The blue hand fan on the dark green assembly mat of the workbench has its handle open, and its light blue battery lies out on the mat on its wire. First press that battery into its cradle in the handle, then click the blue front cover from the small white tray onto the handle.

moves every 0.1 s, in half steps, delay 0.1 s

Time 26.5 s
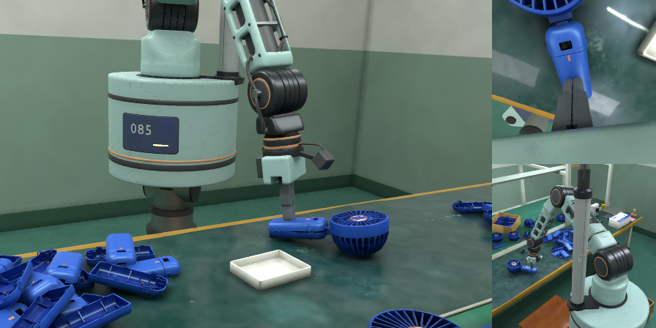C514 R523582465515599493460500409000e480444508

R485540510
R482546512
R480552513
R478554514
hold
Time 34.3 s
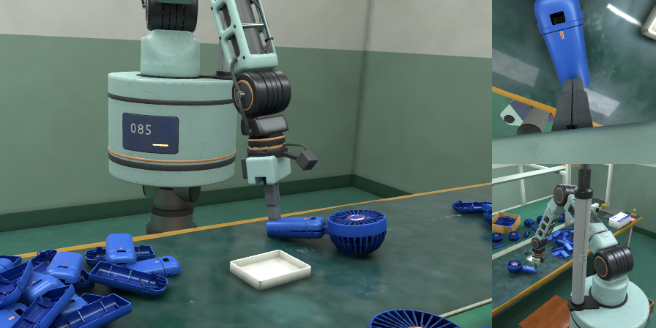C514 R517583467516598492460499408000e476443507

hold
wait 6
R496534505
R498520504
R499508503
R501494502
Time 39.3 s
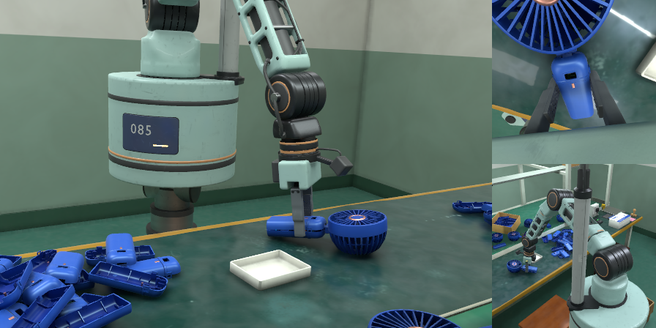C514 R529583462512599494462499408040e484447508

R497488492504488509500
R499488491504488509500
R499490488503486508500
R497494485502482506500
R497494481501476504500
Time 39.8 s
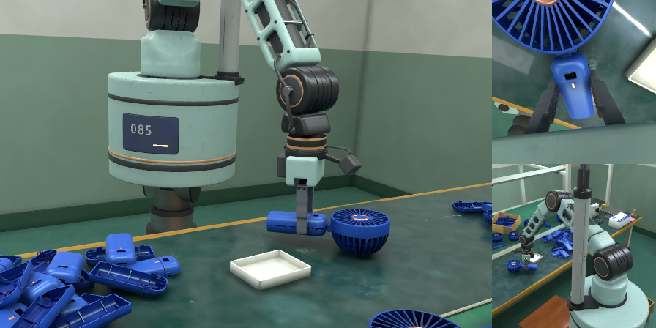C514 R529581459505600499471500404040e486449508

R495494474499472503500
R496496472499470503500
R493496471499468503500
R496496472499468503500
R496494472499466503500
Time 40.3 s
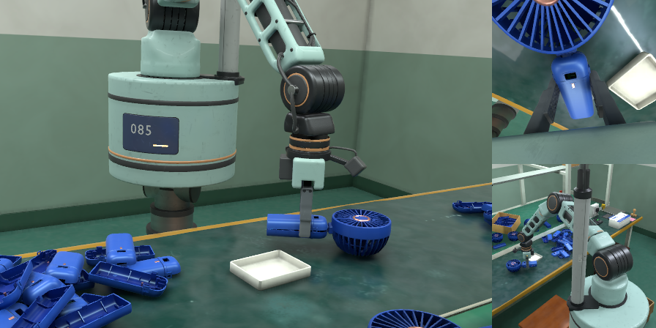C514 R528580453502600500493500400040e484453505

R496498472500468500500
R494498473500468500500
R493498471500468500500
R494498473500466500500
R495500470499466498500
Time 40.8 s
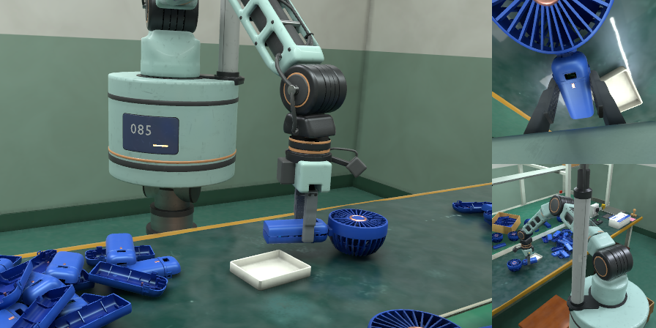C514 R526579446500600500523500403040e480459502

R493500471501468497500
R494500473501468497500
R494498473501468497500
R493500476500470500500
R495500477500474500500
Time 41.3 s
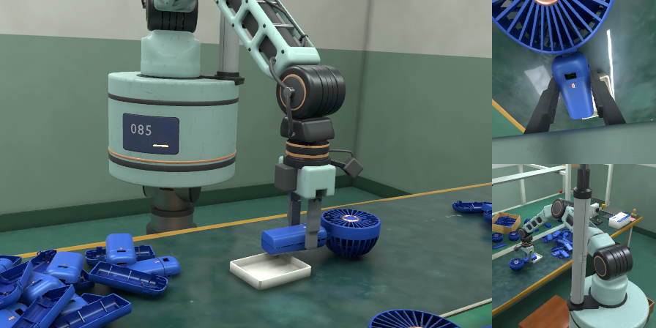C514 R525580440502600501546500411040e477464501

R500502486502482499500
R499504491501490497500
R499506496502496496500
R500508500502498496500
R500506500502500496500
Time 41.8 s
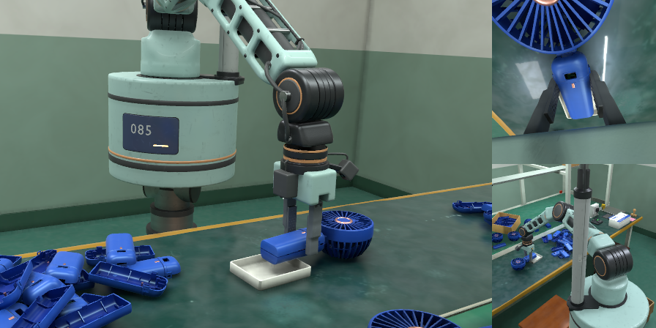C514 R524581436503600502557500418040e476469499

hold
hold
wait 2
R501500502500500500510
hold
hold
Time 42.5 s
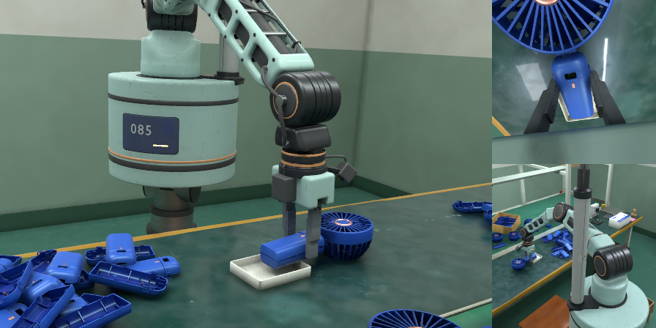C514 R524582436504600502557500418040e475470499

hold
hold
R498498501
R498496501
R496482498
R493468497500500500460
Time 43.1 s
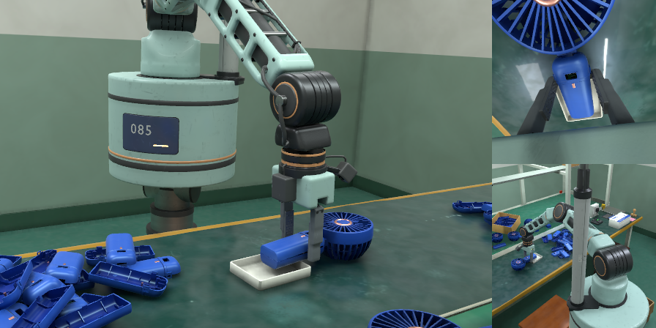C514 R524581436504600503557500418050e475470499

R488466493500500500460
R484476491500500500460
R489488491500500500460
R494494494500500500471
hold
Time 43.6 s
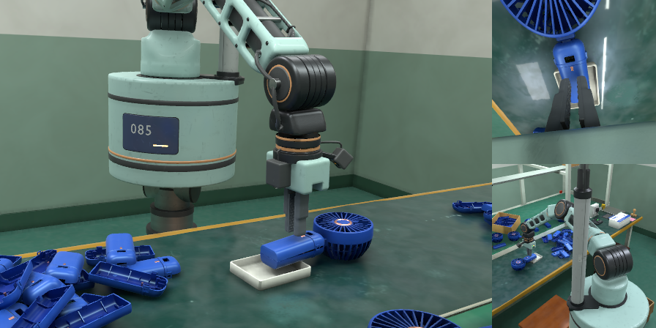C514 R522576434504600503557500418009e473467499

hold
hold
hold
hold
hold
R501508502502500499500
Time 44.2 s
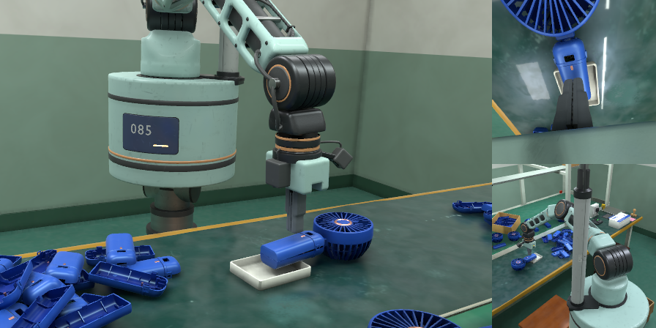C514 R522576434504600503557500418000e473467499

R503516501
R502520499
R500516500
R499514503
R499514503
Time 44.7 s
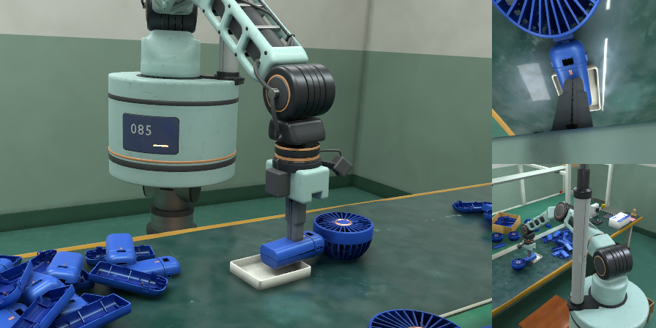C514 R522579434505600503557500418000e473470499

R501520504
R499524506
R499524506
R499524506
hold
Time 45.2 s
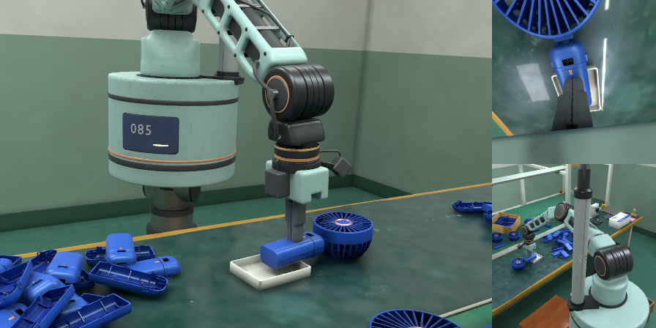C514 R522579434505600503557499418000e473470499

hold
R499508503
R501494502501500502500
R507484507
R515476512498500501540
R514480510498500501540
R509492506500500500540
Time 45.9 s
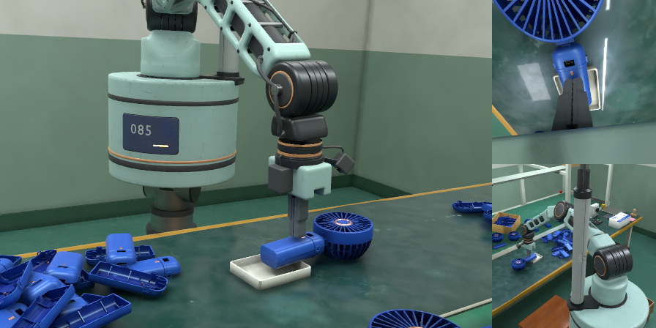C514 R523577435505600503557500418000e474468499

R501498502500500500540
R500498500500500500527
hold
R500498500
hold
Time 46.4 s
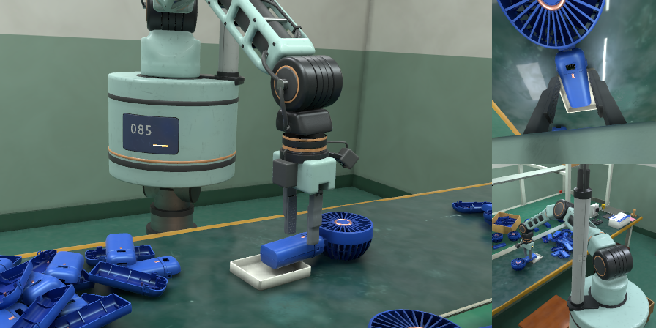C514 R524576436504600503557500418046e474467500

R498500501
R500506500
R501514502
R501516502
R501514502
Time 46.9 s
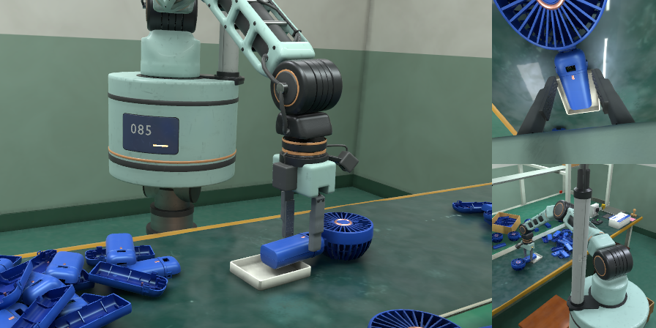C514 R524578436504600503557500418050e475467499

R500508500
hold
hold
R498500501500500500485
hold
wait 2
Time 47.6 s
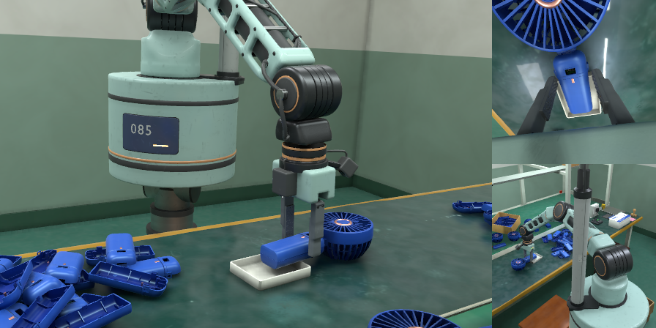C514 R524579436504600503557500418050e475469499

hold
hold
R501498502500500500492
hold
hold
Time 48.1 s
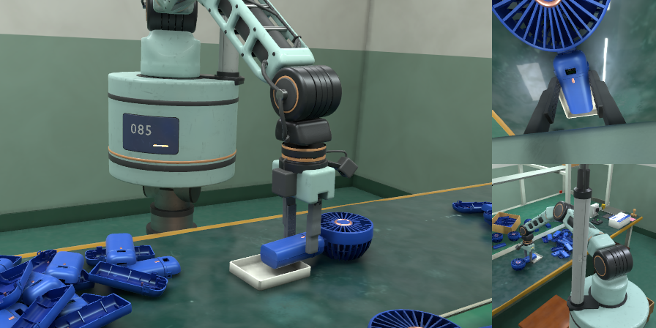C514 R524580436504600503557500418039e475469499

R500498500500500500504
hold
R500492500499500503500
R499486503496502505500
R502486511496512505500
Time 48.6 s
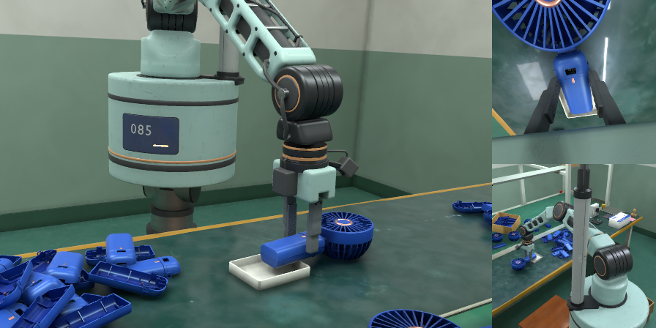C514 R524579436503600502557500418040e475469499

R506490520499522503500
R508494526500532500500
R508496531500536500500
R509496535500538500500
R509496535501540502500
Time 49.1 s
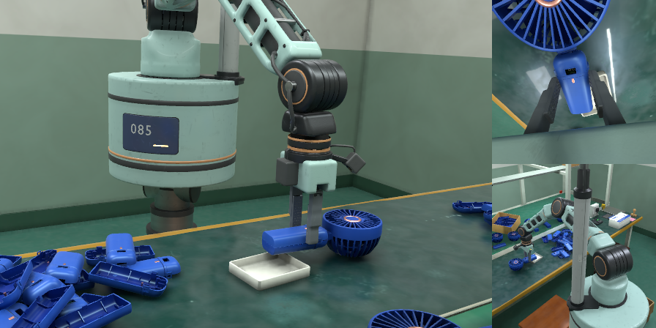C514 R526577441502600500538500408040e478462501

R509498535501540502500
R509498535501540502500
R507498536500538500500
R508498533500538500500
R508500533499536498500
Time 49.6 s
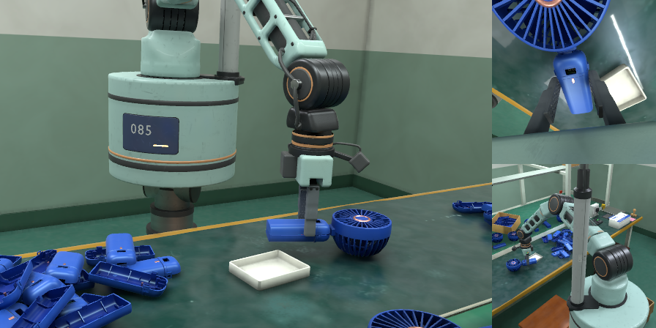C514 R528577450501600500507500400040e482456504

R507502532498536494500
R507504532499536491500
R505504530498534489500
R507506529499534491500
R506506527499532491500
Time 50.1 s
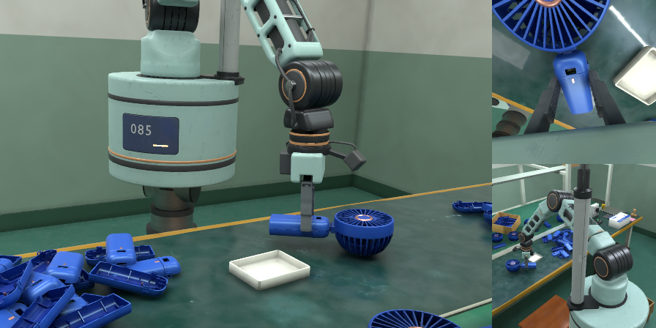C514 R529579457506600498477500403040e484450507

R503504522500526493500
R502504518498520494500
R502506511498512494500
R503506508497508492500
R501508504497504492500
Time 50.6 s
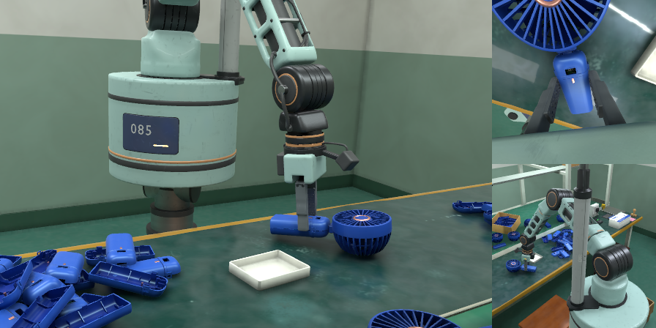C514 R530580461511599496460500408040e485447508

R501506504496504493500
hold
hold
R500500500
hold
hold
R500500500500500500512
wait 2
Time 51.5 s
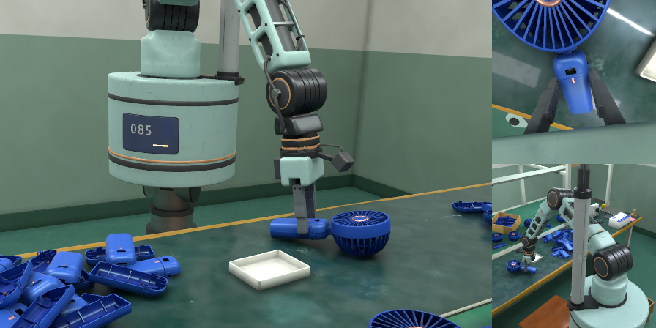C514 R530581461514599493458500409040e484446508

hold
hold
hold
R497486502
R495460503
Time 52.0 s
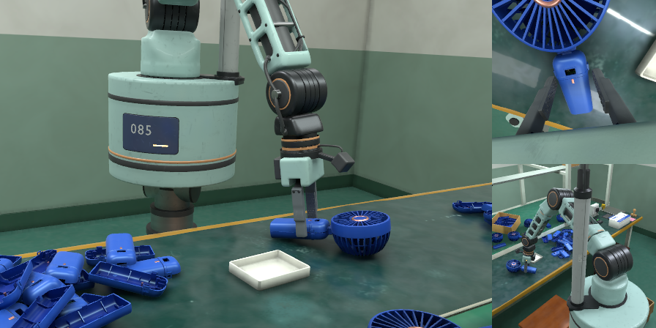C514 R530581461514599493458500409052e484447508

R493430504500500500528
R495408503
R497406502
R498420501
R498446501
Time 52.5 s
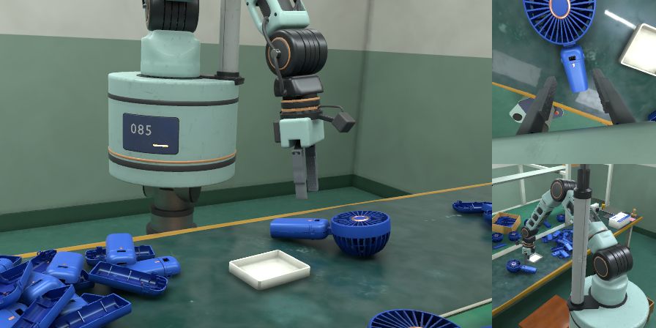C514 R529564462514599493458500409053e480435513

hold
hold
R501500502
hold
hold
R500498500
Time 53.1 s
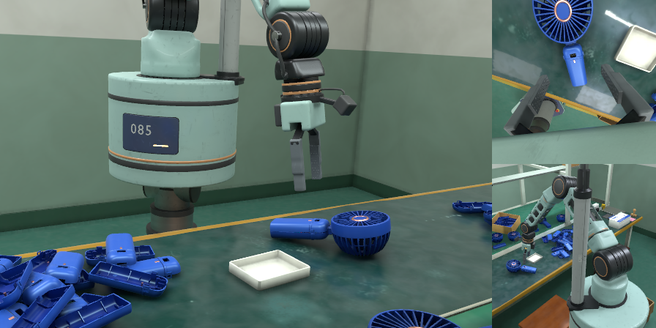C514 R529559462514599494458500409080e478430515

hold
hold
hold
hold
hold
